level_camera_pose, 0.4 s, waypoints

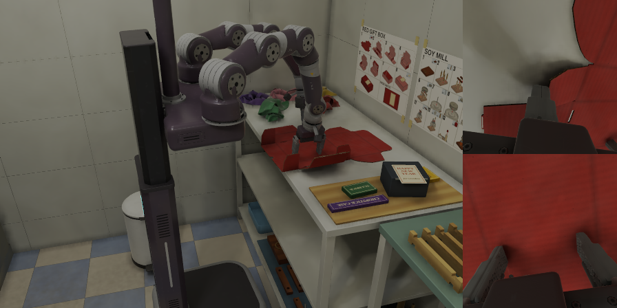R 272 751 1412, -6 98 19, 96 0 28, 94. L 307 738 1656, 7 96 -27, 27 -28 -92, 0. Base. Camera 768, -2 47 88, 100 3 0
R568688603494598519596500528094 L577684664507596473527472408000 B500500500

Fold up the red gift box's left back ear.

R568689603494598520596500528094 L578678658509594466527465410005
